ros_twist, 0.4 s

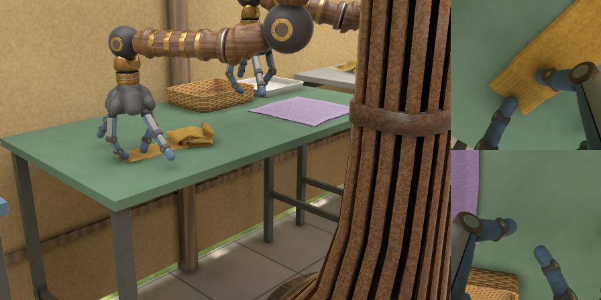R 446 0 116, 0 0 -100, 52 85 0, 41, tips 0 -31 179, 146 0 158, 0 30 179, -146 0 157. L 444 438 19, 0 0 -100, 11 -99 0, 41, tips 0 31 178, 146 0 157, 0 -30 179, -143 0 160. Base. Camera -675 1120 459, 70 -63 -33, -67 -74 -2

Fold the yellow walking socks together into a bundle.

right_twist: {linear: {x: 0.000, y: 0.000, z: 0.000}, angular: {x: 0.00, y: 0.00, z: 0.00}}
right_gripper: {position: 0.041}
right_thumb: {thumb_x: 0.000, thumb_y: 0.000, thumb_z: 0.000}
right_index: {index_x: 0.000, index_y: 0.000, index_z: 0.000}
right_middle: {middle_x: 0.000, middle_y: 0.000, middle_z: 0.000}
right_ring: {ring_x: 0.000, ring_y: 0.000, ring_z: 0.000}
left_twist: {linear: {x: 0.001, y: 0.001, z: -0.001}, angular: {x: 0.00, y: 0.00, z: 0.00}}
left_gripper: {position: 0.037}
left_thumb: {thumb_x: 0.000, thumb_y: -0.010, thumb_z: 0.001}
left_index: {index_x: 0.000, index_y: 0.000, index_z: 0.000}
left_middle: {middle_x: 0.000, middle_y: 0.007, middle_z: -0.001}
left_ring: {ring_x: 0.000, ring_y: 0.000, ring_z: 0.000}
cmd_vel: {linear: {x: 0.000, y: 0.000}, angular: {z: 0.000}}
